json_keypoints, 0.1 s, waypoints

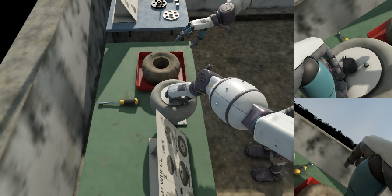R 694 -282 258, 55 15 -82, 80 21 57, 58, tips 21 4 153, 21 111 154, 8 55 93. L 746 47 170, -4 -14 -99, -99 15 1, 0, tips 24 -45 133, 27 -72 135, 9 -55 79. Base. Camera 836 691 1043, 6 -60 -80, -100 -3 -4
{"right": {"points": [628.2, -299.6, 356.8, 662.4, -289.9, 235.6, 724.9, -273.5, 279.9], "thumb": [21.5, 4.3, 153.2], "index": [21.4, 111.4, 154.4], "middle": [8.0, 54.6, 92.7]}, "left": {"points": [750.3, 64.3, 288.6, 736.1, 48.9, 170.0, 755.8, 45.8, 169.7], "thumb": [23.8, -45.4, 133.2], "index": [27.3, -71.8, 135.5], "middle": [9.0, -55.0, 78.8]}, "base": [0.0, 0.0, 0.000]}

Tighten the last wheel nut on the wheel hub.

{"right": {"points": [629.2, -300.2, 357.5, 662.1, -290.5, 236.0, 725.3, -273.9, 279.9], "thumb": [21.6, 4.2, 153.4], "index": [21.5, 111.5, 154.3], "middle": [8.5, 54.7, 92.2]}, "left": {"points": [733.7, 59.3, 288.9, 735.7, 39.7, 170.1, 751.4, 52.0, 170.0], "thumb": [23.7, -43.6, 133.2], "index": [26.3, -74.0, 135.4], "middle": [9.0, -54.5, 83.3]}, "base": [-0.1, -0.3, 0.000]}
